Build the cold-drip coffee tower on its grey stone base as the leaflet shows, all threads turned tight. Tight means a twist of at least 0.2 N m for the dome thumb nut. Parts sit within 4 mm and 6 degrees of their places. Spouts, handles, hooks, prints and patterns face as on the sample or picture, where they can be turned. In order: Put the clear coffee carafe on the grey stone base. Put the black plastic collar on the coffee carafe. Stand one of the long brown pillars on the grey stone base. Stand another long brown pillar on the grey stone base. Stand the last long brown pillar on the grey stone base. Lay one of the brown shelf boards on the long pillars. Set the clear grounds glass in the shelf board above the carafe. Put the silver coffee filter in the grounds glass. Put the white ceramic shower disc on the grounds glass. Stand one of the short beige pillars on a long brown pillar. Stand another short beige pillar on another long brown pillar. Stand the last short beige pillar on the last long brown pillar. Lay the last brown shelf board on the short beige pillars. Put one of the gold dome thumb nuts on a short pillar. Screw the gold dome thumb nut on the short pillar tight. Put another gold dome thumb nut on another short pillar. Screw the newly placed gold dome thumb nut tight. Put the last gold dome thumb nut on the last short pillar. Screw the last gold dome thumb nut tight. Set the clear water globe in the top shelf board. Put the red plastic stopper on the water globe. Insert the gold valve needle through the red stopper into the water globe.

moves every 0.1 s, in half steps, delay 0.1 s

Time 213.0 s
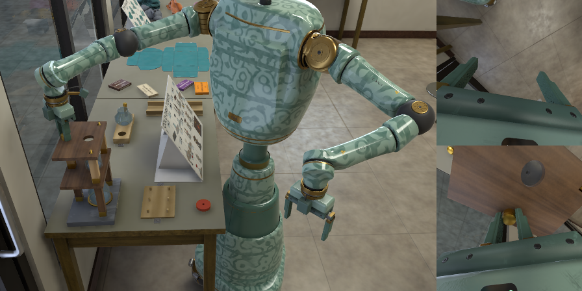C535 R381689526499600499563500423024e426629583 L567709448500600499574500432110e631633474

R501508498498612499500
R501508498498610499500
R500508500498610499500
R501508498498612499500e498494503
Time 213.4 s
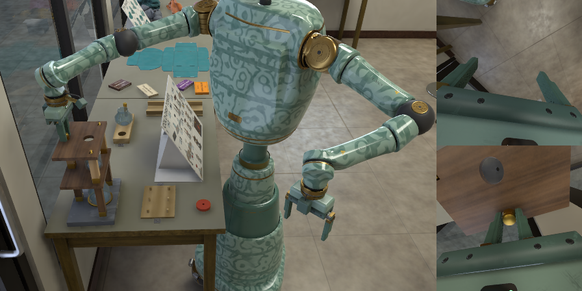C535 R381689526499600500476500403024e426629582 L567709449500600499574500432110e631633474

R501508498497612498500e496492507
R500508500498610499500
R500506500498602499500
R500504500498566499500
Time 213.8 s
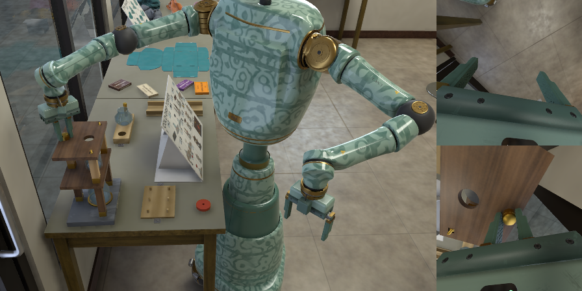C535 R381689526500600500418499443024e425627583 L567709448500600499574500432110e631633474

R500500500
R500498500
hold
hold
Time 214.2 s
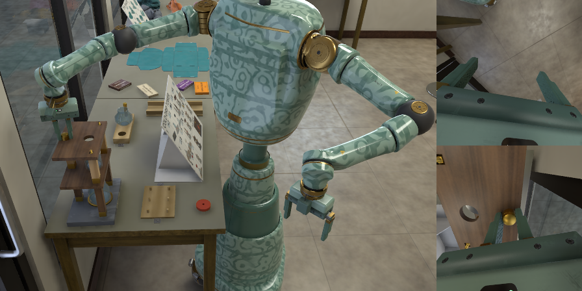C535 R381689526500600499405499468024e425627583 L566709448500600499574500432110e631633474

R500498500500494500510
R500498500500480500500
R502498501500444500500
R502500501499412502500
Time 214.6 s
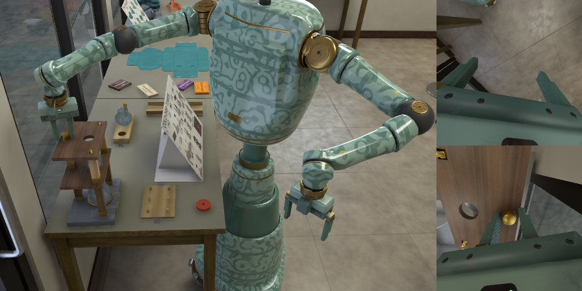C535 R381689526500600500414500450034e425627583 L566709448500600499574500432110e631633474

R500500500499398502500
R500500500500394500500
R502500501500394500500
R502500501500394500500
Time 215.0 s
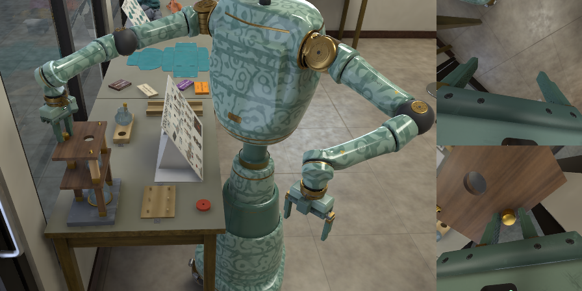C535 R381689526500600499465499406034e425628583 L566709448500600499574500432110e631633474

R500498500500394500500e503498499
R500498500499394502500
R500498500499394502500
R501500503500394500500
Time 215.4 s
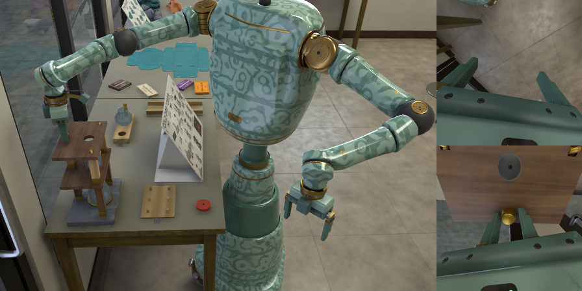C535 R381689526500600499551499414034e425629583 L566709448500600499574500432110e631633474

R499500502502394501500
R500500500499394502500
R503500499499394502500
R502500501499394502500
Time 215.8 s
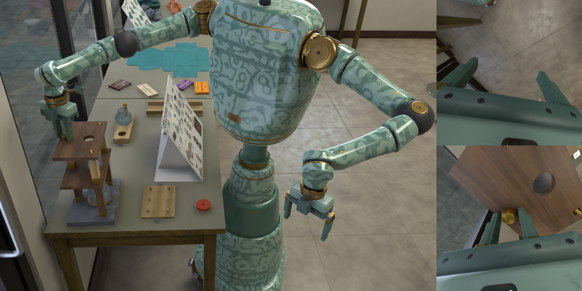C535 R381689526500600499594500467034e426630583 L566709448500600499574500432110e631633474

R500498500501394503500e501498498
R500498500501394503500
R500498500500394500500
R501500503500400500500
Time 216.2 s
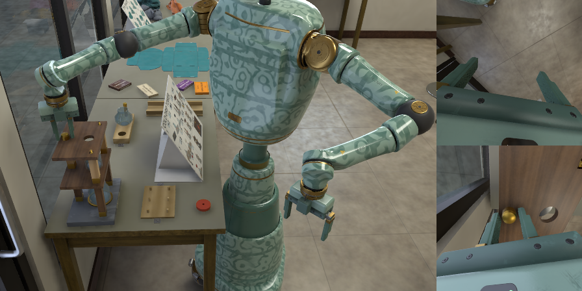C535 R381689526499600499589501545034e426631583 L566709448500600499574500432110e631633474

R499500502500438500500
R499500502
hold
R502500501499500502500
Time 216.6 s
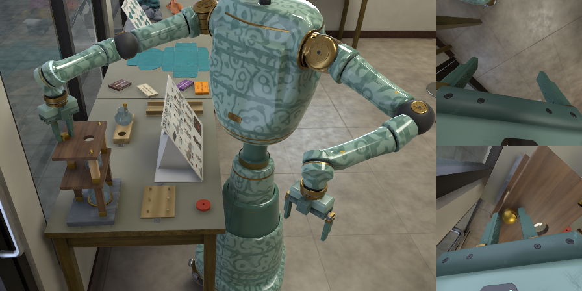C535 R381689526500600499567500574034e426631582 L566709448500600499574500432110e631633474

hold
hold
R500498500500500500466
hold
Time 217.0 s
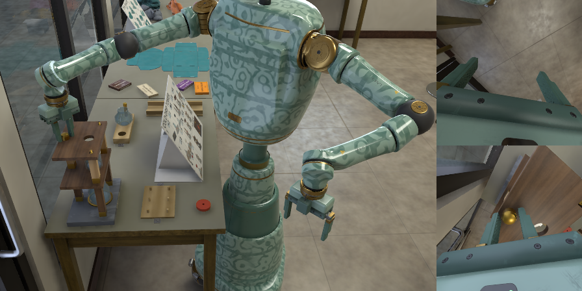C535 R381689526500600499567501575025e426632583 L566709448500600499574500432110e631633474

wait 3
R500504500
R500508500500506500500
R500510500500540500500
R500510500501576498500
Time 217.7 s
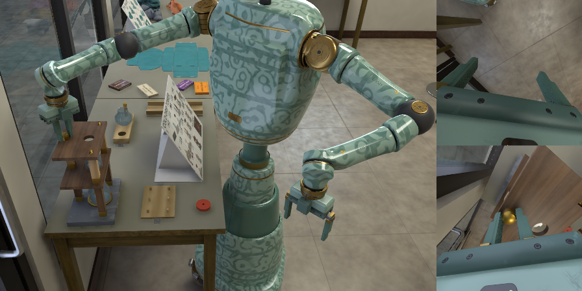C535 R381689526499600499568501574025e426632583 L567709448500600499574500432110e631633474

R500510500499590497500
R500510500499594497500
R500510500499594497500e498496503
R500508500501596498500e498494503
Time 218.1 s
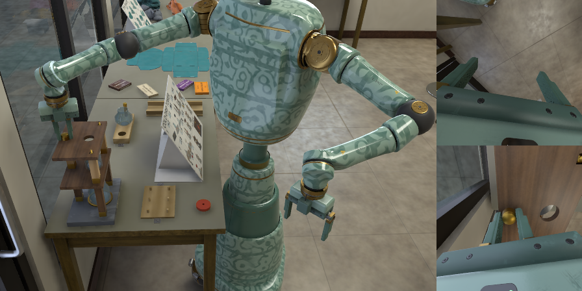C535 R381690526500600499598501521025e426631582 L567709448500600499574500432110e631633474

R499508502501596498500e501498503
R500508500501592498500e503500502
R502508501499582497500e500500500
R502508501498570499500
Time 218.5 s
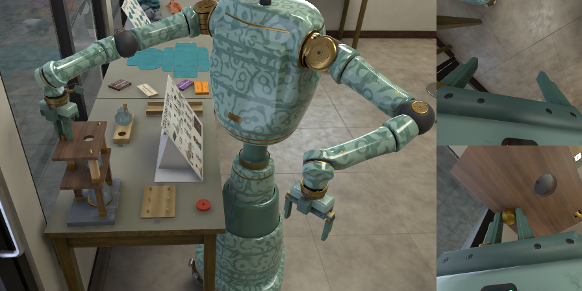C535 R381690526499600499585500447025e426630583 L567709448500600499574500432110e631633474

R502508501498558499500
R500508500499548497500
R500508500499542497500
R502508501501540498500
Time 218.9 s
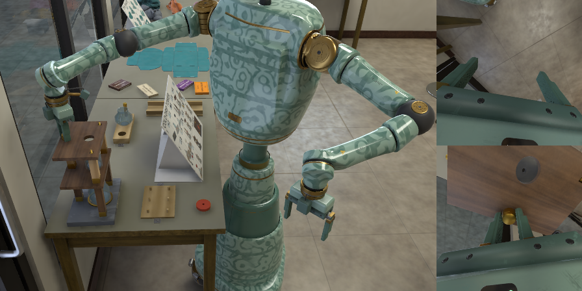C535 R381690526499600499560500420025e425630583 L567709449500600499574500432110e631633474

R503508499501538498500
R500508500498538499500
R500508500498538499500
R501508498499538497500
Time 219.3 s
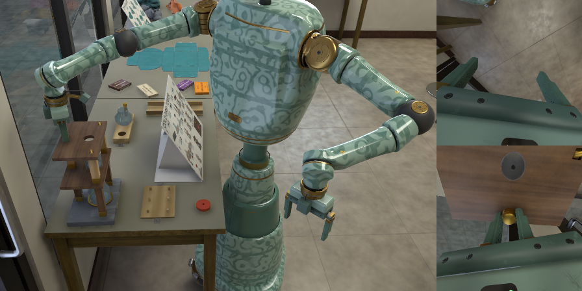C535 R381690526499600499531499405025e425629583 L567709449500600499574500432110e631633474

R501508498499538497500
R501508498500536500500
R501508498500528500500
R500500500500494500500
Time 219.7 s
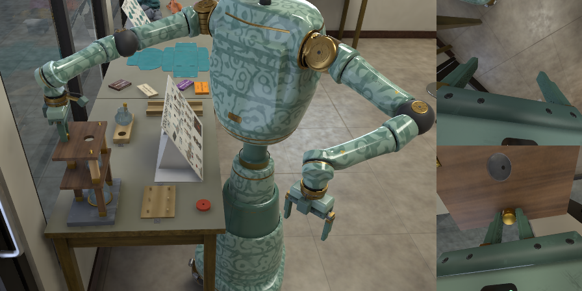C535 R381690526499600500506500400025e426629583 L566709449500600499574500432110e631633474

hold
hold
hold
hold
R500500500500508500500
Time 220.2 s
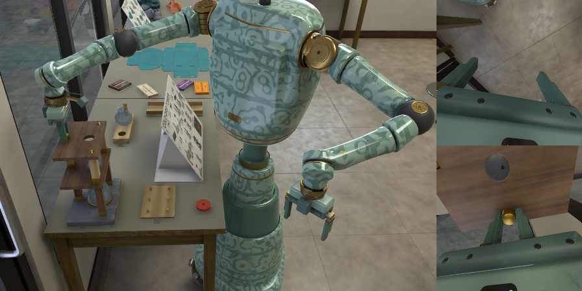C535 R381690526499600500511500401025e426629583 L566709448500600499574500433110e631633474

R500500500500518500500
R500500500498524499500
R501500498498524499500
hold
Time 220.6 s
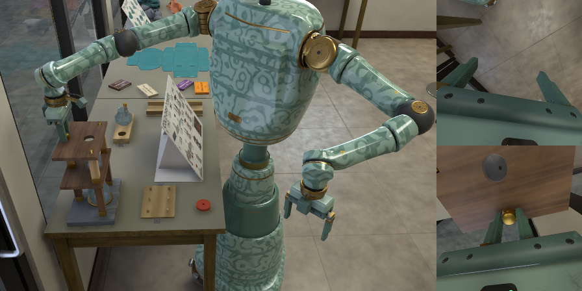C535 R381690526500600499499499400025e426629583 L566709448500600499574500432110e631633474

R501500498500506500500
hold
hold
R500500500500506500500
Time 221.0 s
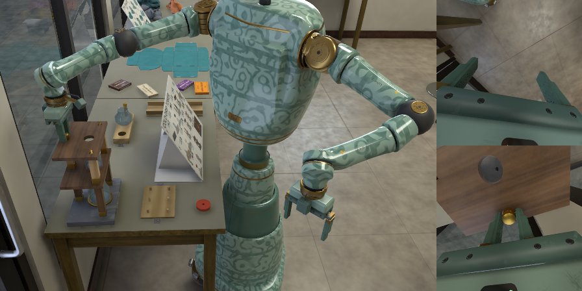C535 R381690526500600500494500400025e426629582 L566709448500600499574500432110e631633474

R500500500500512500500
R501500498500516500500
R501500498498514499500
R501500498498508499500
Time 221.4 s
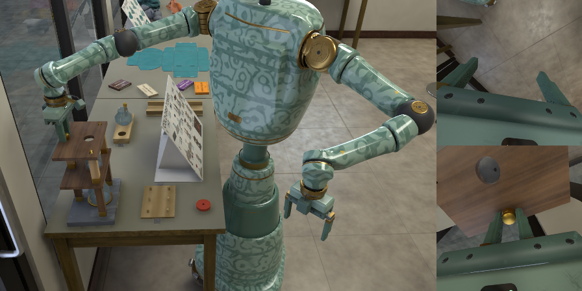C535 R381690526500600500486500401025e426629582 L566709448500600499574500432110e631633474

hold
hold
R500500500500510500500
R500500500500520500500
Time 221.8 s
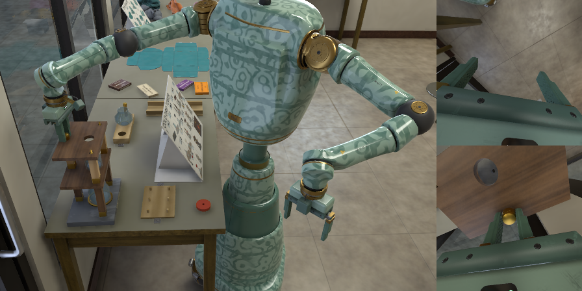C535 R381690526500600500483500401025e426629582 L566709448500600499574500432110e631633474

R501500498500522500500
R501500498499520502500
R501500498499512502500
R500500500498504499500
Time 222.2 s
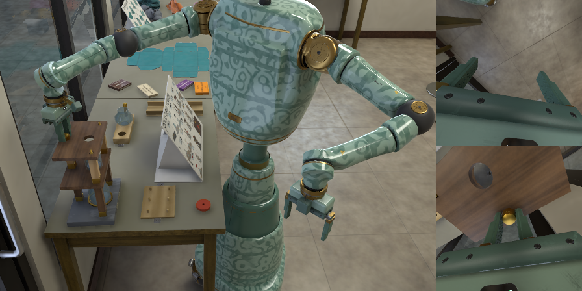C535 R381690526499600500469500405024e426629583 L566709448500600499574500432110e631633474

hold
hold
R500498500500510500500
R500498500500520500500
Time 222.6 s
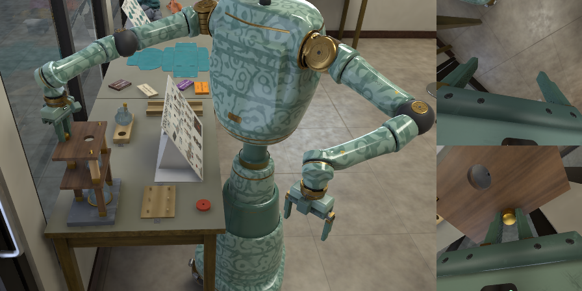C535 R381690526500600500467500405024e426629582 L566709448500600499574500433110e631633474

R500500500500524500500
R501498498500522500500
R501498498500516500500
hold
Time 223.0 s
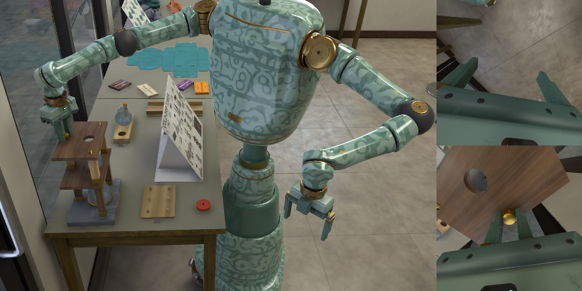C535 R381690526500600500454500411024e426629582 L566709448500600499574500432110e631633474

hold
R501500498497502501518
hold
hold
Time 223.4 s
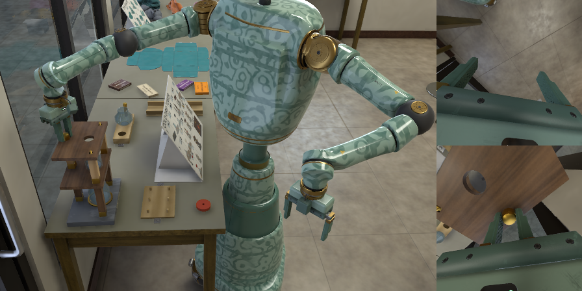C535 R381690526500600499453499412042e425629583 L566709448500600499574500432110e631633474

R499498502
R499496502
R500486500
R502476501
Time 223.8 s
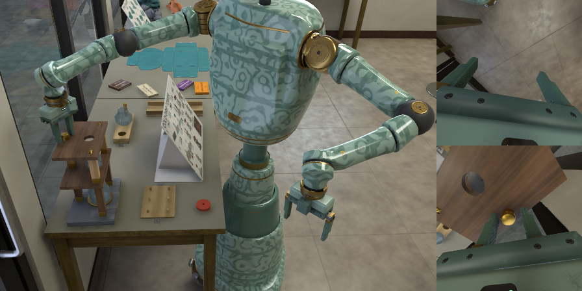C535 R381690526500600499452499412042e425629583 L566709448500600499574500433110e631633474

R503462502
R508452502
R524446503
R545448504
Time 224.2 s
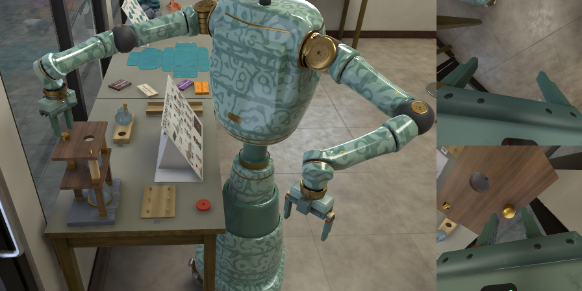C535 R381682526500600499452499412042e424626585 L566709448500600499574500432110e631633474

R564454506e481478542
R579460506e484476542
R583468506503500499500
R577476507
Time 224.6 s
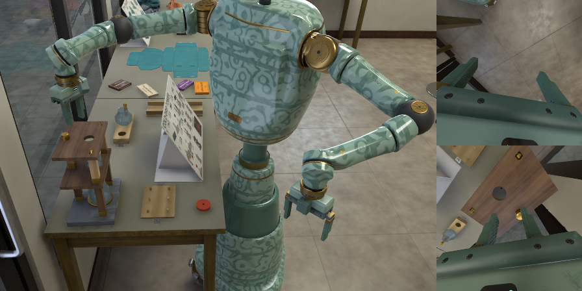C535 R396671526499600499452498412042e420620596 L566709448500600499574500432110e631633474

R561482504
R540488503
R522494502
hold
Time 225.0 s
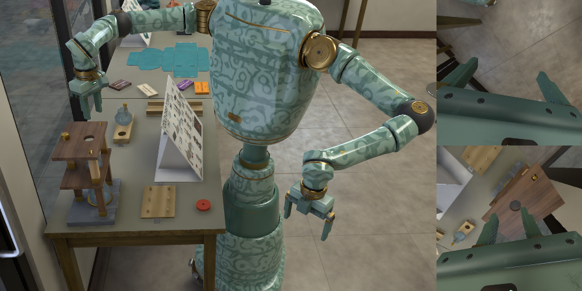C535 R408668527499600500452499412042e419618599 L566709448500600499574500432110e631633474

hold
hold
R499500502500498500500
R494498510500492500500
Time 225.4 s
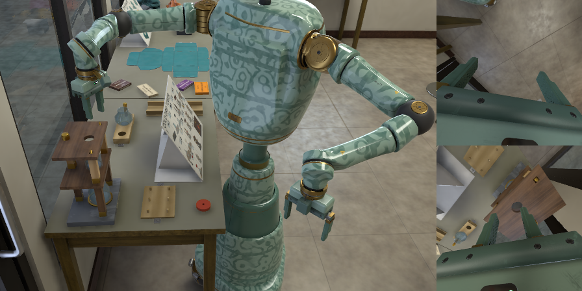C535 R408668527500600500452500412042e419618598 L566709448500600499574500432110e631633474

R486498527500480500500e494496525
R477498545499466502500e491490541
R471496559501454503500e492490556
R471496571502446501500e493490561
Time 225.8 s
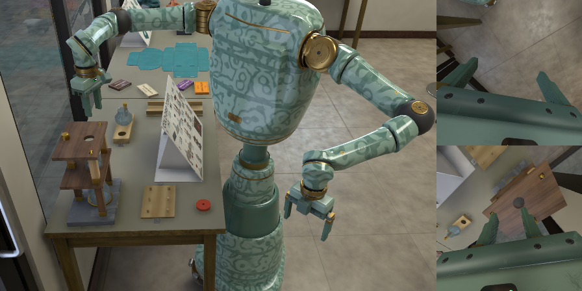C535 R404667534499600499470499405042e417617607 L566709448500600499574500432110e631633474

R474498578503440499500e496490568
R477500580501438498500e499490574
R481500577501442498500e502492569
R486502569501448498500e504492559
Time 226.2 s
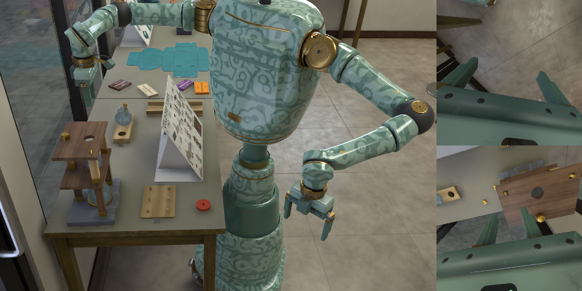C535 R399667548499600500509500400042e417615619 L566709448500600499574500432110e631633474

R493500554501458498500
R497502536501470498500
R499500518501484498500
R500500507
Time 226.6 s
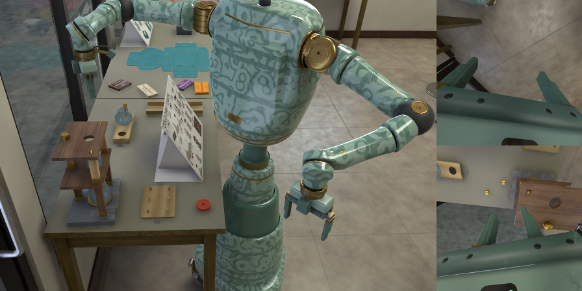C535 R397667561500600500541500409042e418615630 L566709448500600499574500433110e631633474

hold
hold
R494506513498478503500
R490512524496456507500
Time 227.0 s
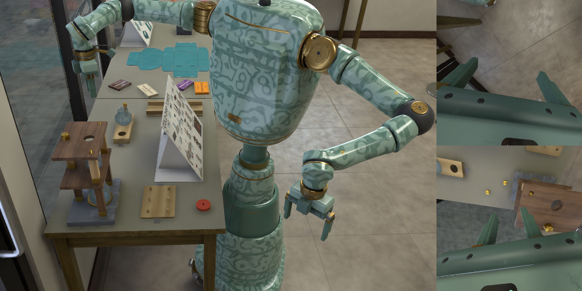C535 R397668562499600499548500412042e418615632 L566709448500600499574500432110e631633474

R492520525495446509500
R493526519492444509500
R495530511490442508500
R497532505491442506500
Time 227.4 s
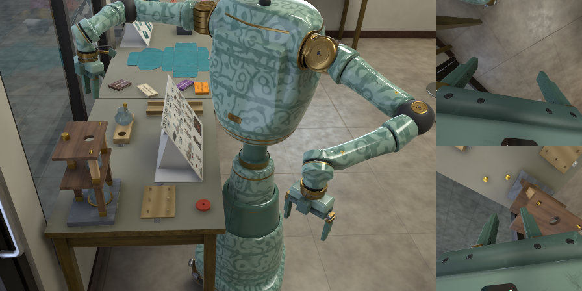C535 R395673566494600492579500439042e420619639 L566709448500600499574500432110e631633474

R498532503490442505500
R499532502490440505500e508506521
R502536501489440503500
R503540499490446501500
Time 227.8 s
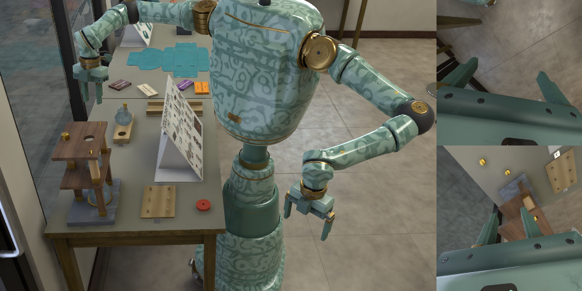C535 R395681567497598483598500480042e422621643 L566709448500600499574500432110e631633474

R503556499493464500500
R500570500
R500586500499496502500
R500596500
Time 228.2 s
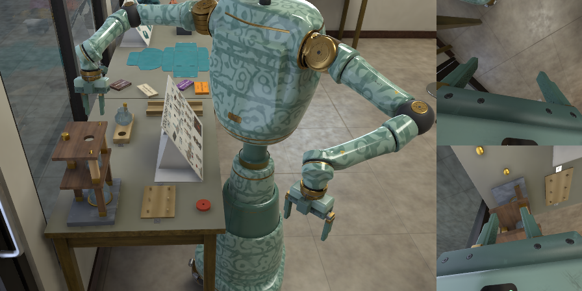C535 R395693567499598480600500496042e422625644 L566709448500600499574500432110e631633474

R500602500
R500602500
R502602501
R502602501500502500500
